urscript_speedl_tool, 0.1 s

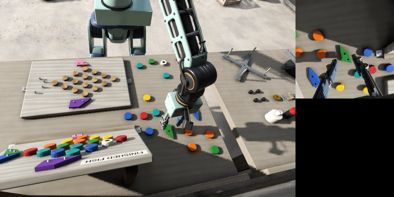R 167 585 278, 0 100 1, -97 1 -26, 50. Base. Camera 639, 11 83 55, 99 -13 0

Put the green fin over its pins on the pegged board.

speedl(in_tool([0.002, 0.008, 0.091, -0.01, -0.01, -0.28]), a=5)
rq_move(163)
set_base([0.000, 0.000, 0.00])
